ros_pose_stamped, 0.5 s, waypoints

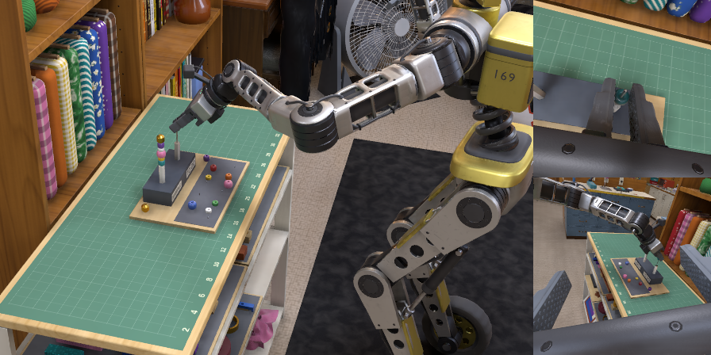R 325 -109 1120, 13 99 -9, 91 -8 41, 110. L 597 356 883, 69 17 -71, 24 -97 0, 15. Camera -361 1791 1864, 38 -75 -55, -88 -47 4
right_pose: {position: {x: 0.3255, y: -0.1093, z: 1.1200}, orientation: {x: -0.442, y: -0.592, z: -0.589, w: 0.329}}
right_gripper: {position: 0.1100}
left_pose: {position: {x: 0.5973, y: 0.3558, z: 0.8827}, orientation: {x: -0.916, y: -0.114, z: -0.381, w: 0.047}}
left_gripper: {position: 0.0153}

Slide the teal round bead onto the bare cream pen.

right_pose: {position: {x: 0.3254, y: -0.1093, z: 1.1200}, orientation: {x: -0.441, y: -0.592, z: -0.589, w: 0.329}}
left_pose: {position: {x: 0.5973, y: 0.3558, z: 0.8507}, orientation: {x: -0.916, y: -0.114, z: -0.381, w: 0.046}}
left_gripper: {position: 0.0253}
